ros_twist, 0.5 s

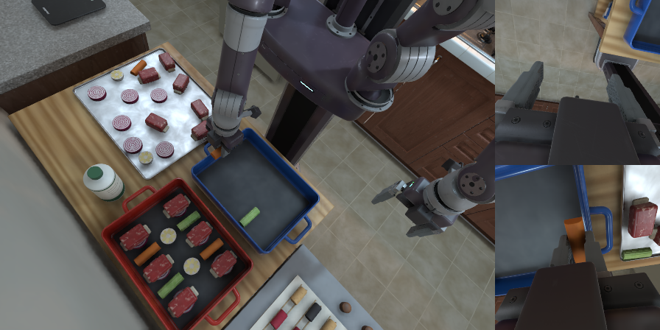R 375 11 105, 0 -1 -100, -1 -100 1, 23. L 216 446 231, 0 0 -100, 1 -100 0, 94. Base. Camera 638 256 774, -38 -21 -90, -72 67 15

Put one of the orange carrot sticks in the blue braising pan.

right_twist: {linear: {x: -0.100, y: 0.225, z: -0.002}, angular: {x: 0.00, y: -0.01, z: 0.03}}
right_gripper: {position: 0.019}
left_twist: {linear: {x: 0.000, y: 0.000, z: 0.000}, angular: {x: 0.00, y: 0.00, z: 0.00}}
left_gripper: {position: 0.094}
cmd_vel: {linear: {x: 0.000, y: 0.000}, angular: {z: 0.000}}
